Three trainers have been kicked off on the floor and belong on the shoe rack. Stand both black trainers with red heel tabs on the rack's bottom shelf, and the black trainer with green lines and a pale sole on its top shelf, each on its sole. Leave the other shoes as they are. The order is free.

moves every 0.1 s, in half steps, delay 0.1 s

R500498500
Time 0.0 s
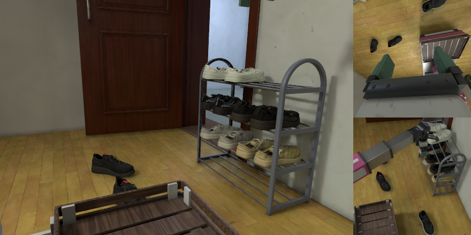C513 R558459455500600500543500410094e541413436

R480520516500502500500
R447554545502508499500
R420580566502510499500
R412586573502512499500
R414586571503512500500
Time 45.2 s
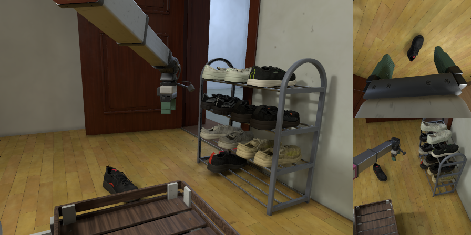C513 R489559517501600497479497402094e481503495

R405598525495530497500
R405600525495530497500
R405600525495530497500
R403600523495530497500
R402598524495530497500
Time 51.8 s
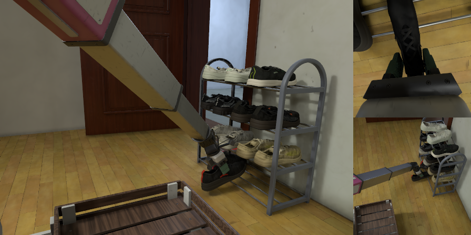C513 R559632533547587515540494409046e524576506

R498496501500498500500
R497496500
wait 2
R500496500
R503498500
R519510508501500502500
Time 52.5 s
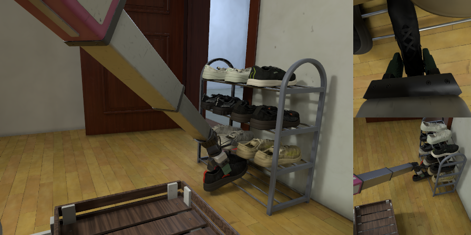C513 R560633534547587515541494409046e527577507

R537522517
R545526521
R538522518500500503500
R528516513
R520512509500500500540
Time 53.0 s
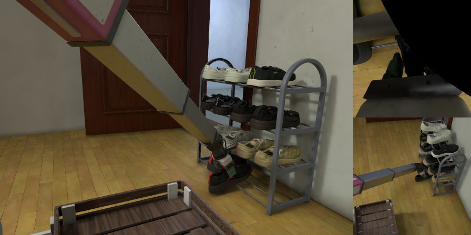C513 R567638537546588516541495409046e535582510

R511506504500500500540
R504500502500500500536
hold
hold
hold
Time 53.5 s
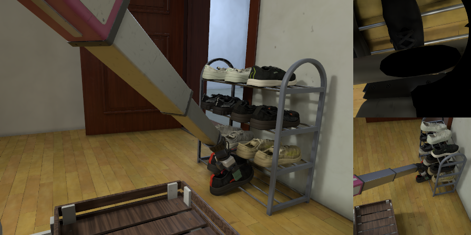C513 R570640539545588516541495409093e538584512

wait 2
R496496498
R477490487500500503500
R454486478499500508500
R432494470497500515500
R421510465493500521500
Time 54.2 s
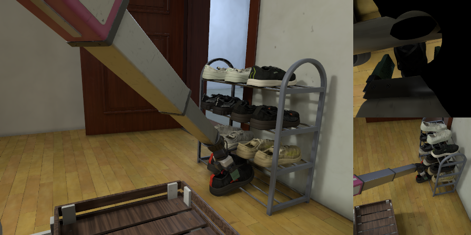C513 R566639536543589515541496409093e534582510

R416520462493500523500
R416522459493500526500
R416520459493500526500
R420520464493500523466
R440526473495500517500
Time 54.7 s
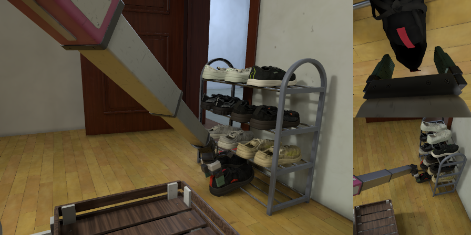C513 R545643527525596510542499409093e523583503

R466530483497500512460
R495518497501500504460
R513500507503500495471
R526486513508500481500
R532478515512500473500
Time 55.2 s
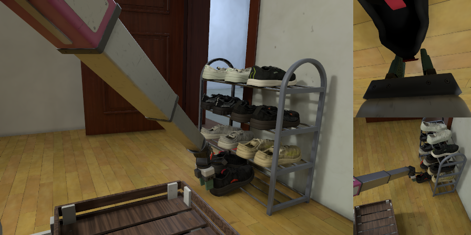C513 R538649524518598509542500409032e520587500

R545476521515500470500
R556480525515500470500
R562486530513500474500
R562488530511500476500
R561488528511500478500
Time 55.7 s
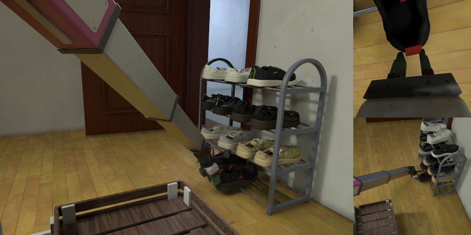C513 R549645529540590519542500409032e520587501

R557490526508500481500
R549492523506500488500
R538494518502500493500
R522496508
hold
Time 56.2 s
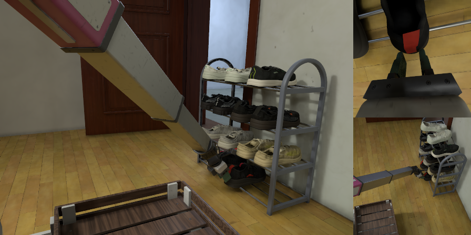C513 R562643535552582524542500409032e527589504

hold
hold
R473486486
R447472468500500500514
R437448443
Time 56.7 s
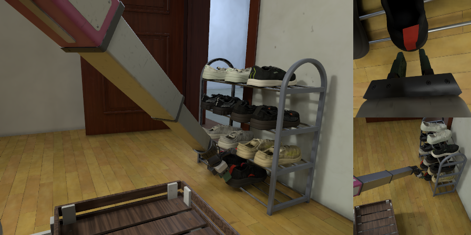C513 R560642534552582524542500409032e527588504

R447430427500500500530
R457416414
R463412409501500502516
R466410407
R466410407500500500516
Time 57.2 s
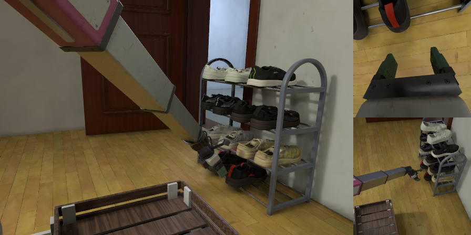C513 R548623514552582524542500409078e514572486

R465410405
R467414411
R479442442
hold
hold
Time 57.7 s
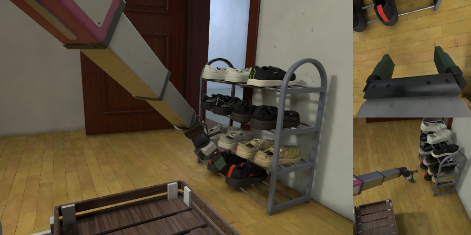C513 R541605495552582524542500409094e506552464

hold
R500498500
hold
hold
hold
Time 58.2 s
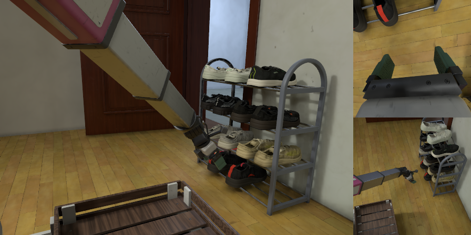C513 R541605495552582524542500409094e506552464

hold
hold
hold
hold
hold
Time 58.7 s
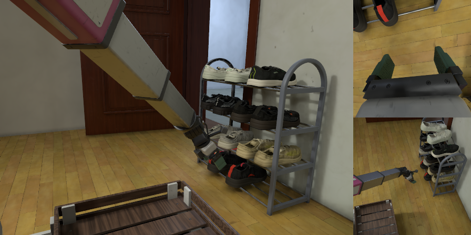C513 R541605495552582524542500409094e506552464

done
